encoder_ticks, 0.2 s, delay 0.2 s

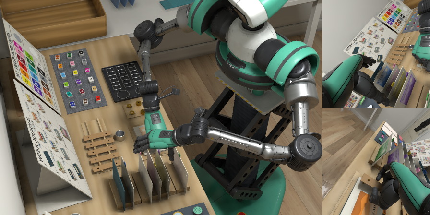R joints 45 48 -58 117 63 -55 -14, 416 -45 39, 5 4 -100, 35 93 6, 10, tips 17 29 107, 18 64 108, 6 44 65, -11 42 58, -22 41 52. L joints 70 52 -58 105 84 -54 -9, 539 90 206, 12 -19 -98, -56 80 -22, 96, tips 15 12 123, 21 -106 124, 4 -106 125, -13 -107 122, -28 -104 102. Torso joints 243. Base. Camera 1242 1022 1553, -44 -56 -70, -79 61 1
2556,2593,1383,3378,2768,1425,1890,10,17,29,107,18,64,108,6,44,65,-11,42,58,-22,41,52,2844,2637,1387,3248,3002,1431,1950,96,15,12,123,21,-106,124,4,-106,125,-13,-107,122,-28,-104,102,243,0,0,2048

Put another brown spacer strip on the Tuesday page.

2543,2586,1372,3360,2750,1440,1881,0,17,33,105,19,59,106,6,44,65,-11,42,57,-21,40,53,2844,2637,1387,3248,3002,1431,1950,96,15,12,123,21,-106,124,4,-106,125,-13,-107,122,-28,-104,102,243,0,0,2048
